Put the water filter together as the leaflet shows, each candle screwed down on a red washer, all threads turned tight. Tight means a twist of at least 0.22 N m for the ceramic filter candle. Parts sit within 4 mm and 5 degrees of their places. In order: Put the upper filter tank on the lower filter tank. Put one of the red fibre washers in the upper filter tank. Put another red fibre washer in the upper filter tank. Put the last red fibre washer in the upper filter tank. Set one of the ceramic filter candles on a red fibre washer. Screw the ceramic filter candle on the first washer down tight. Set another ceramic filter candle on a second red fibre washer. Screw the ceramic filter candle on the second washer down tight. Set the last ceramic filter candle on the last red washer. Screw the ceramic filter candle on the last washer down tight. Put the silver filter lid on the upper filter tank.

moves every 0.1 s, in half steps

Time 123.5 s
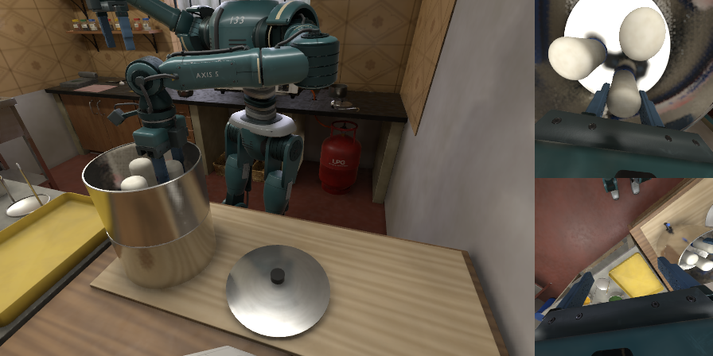C532 R402519448500600499574500433110e373477516 L447577376499600501534500594047e523520382

L503504501500602500500e500500500
L503504501500616500500
L502504499500620500500
L502504499499620498500e500498500
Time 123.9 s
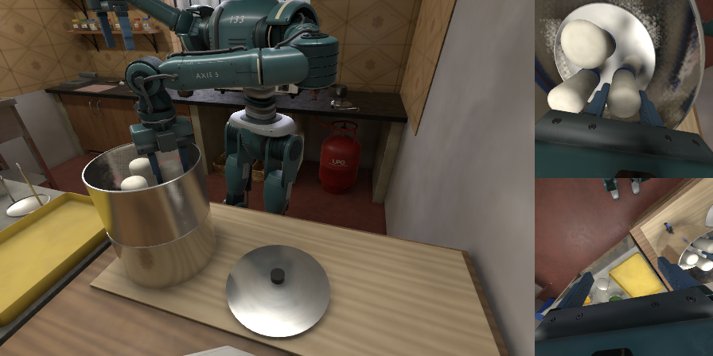C532 R402519448500600499574500433110e373477516 L447577376499600501592500540047e522520382

L502504499499620498500
L501504497499620498500
L501504497499622498500e500496500
L501504497497620499500
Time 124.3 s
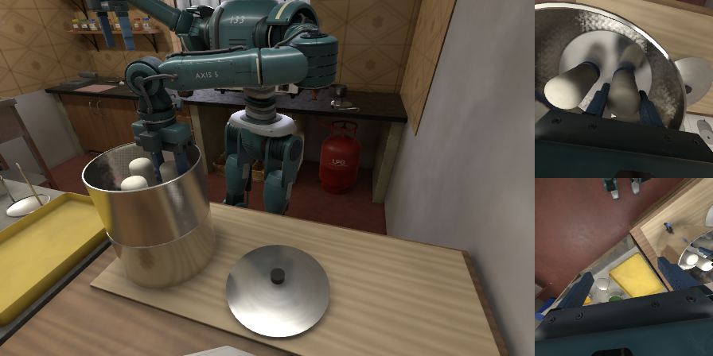C532 R402519448500600499574500433110e373477516 L447577376500600501589501454047e522519382

L501504497497620499500
L501504497499620498500
L498504496499620498500e500496500
L498504496497620499500
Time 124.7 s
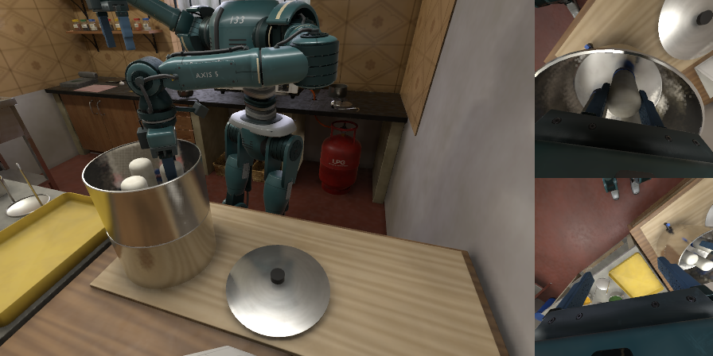C532 R402519448500600499574500433110e373477516 L448577376500600500520500402047e522519382

L498504496497622499500
L497504499497622499500e500498500
L497504499497622499500
L497504499497620499500
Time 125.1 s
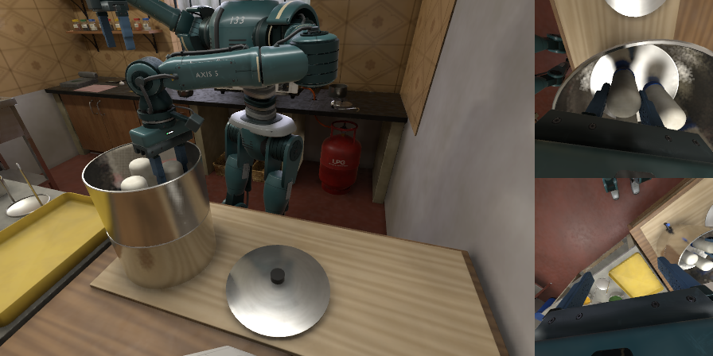C532 R402519448499600499574500433110e373477516 L447577376500600500435500424047e522519382

L497504499498620501500e500500500
L497504499498622501500
L496504502498620501500
L496504502498620501500e504498500
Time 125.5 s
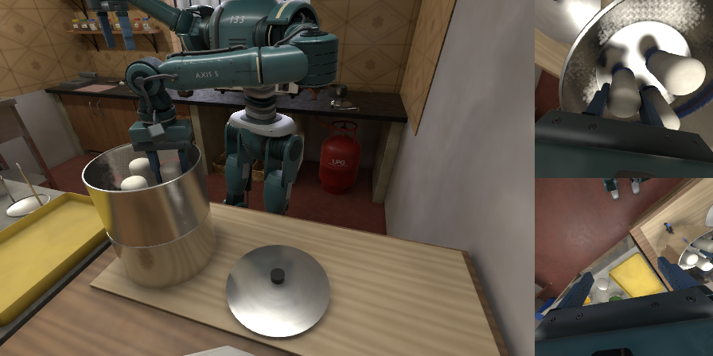C532 R402519448499600499574500433110e373477516 L447577376499600500400499502047e522519382

L498504501498620501500
L498504501498620501500
L499504503498610501500
L499504503500596500500e504496500
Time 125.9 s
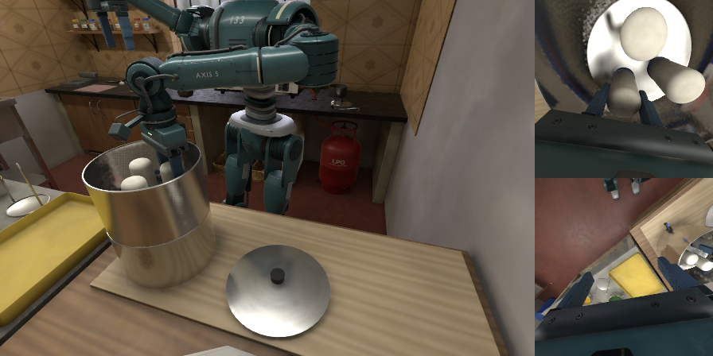C532 R402519448500600499574500433110e373477516 L447577376499600500436499577047e522519382

L499504503500574500500
L499504503500552500500
L499504503500530500500
L501504502500514500510
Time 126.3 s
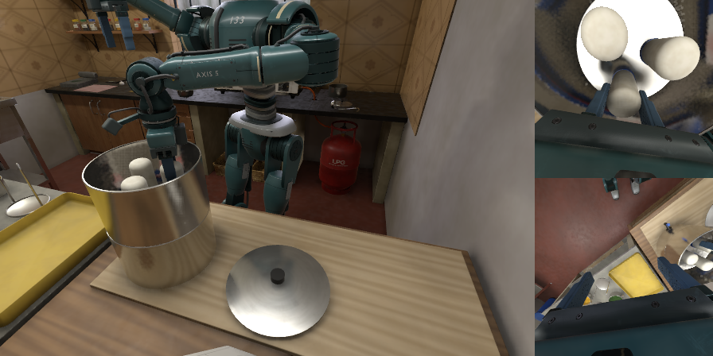C532 R402519448500600499574500433110e373477516 L447577376499600500473500596047e522518382

L501504502500506500509
hold
hold
L500500500500494500500
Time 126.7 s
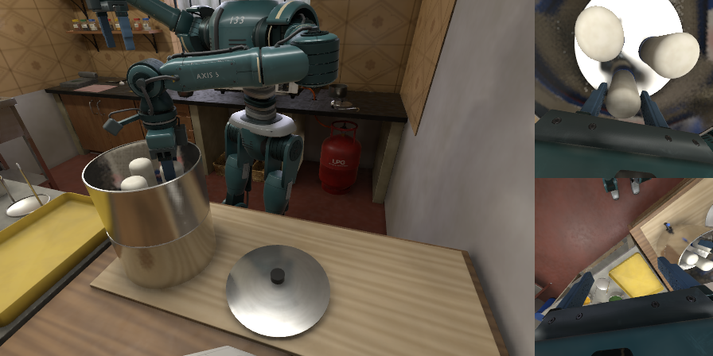C532 R402519448500600499574500433110e373477516 L447578376499600500475500597056e523519382

L499500498500462500500
L499500498500424500500
L500500500500400500500e500498500
L500500500500390500500
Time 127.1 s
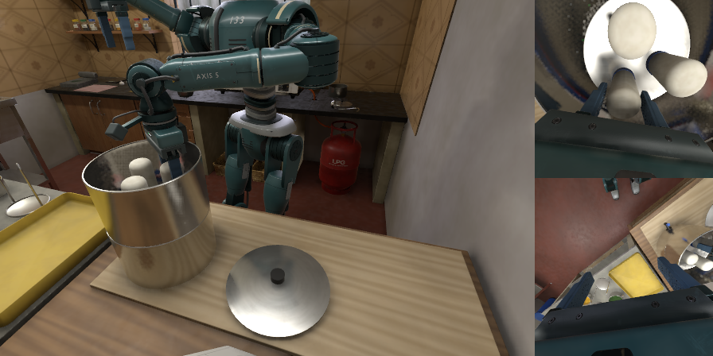C532 R402519448500600499574500433110e373477516 L447578376499600500433499574056e522519382

L500500500500384500500
L499500498500382500500e500498500
L499500498500382500500
L500500500501382502500
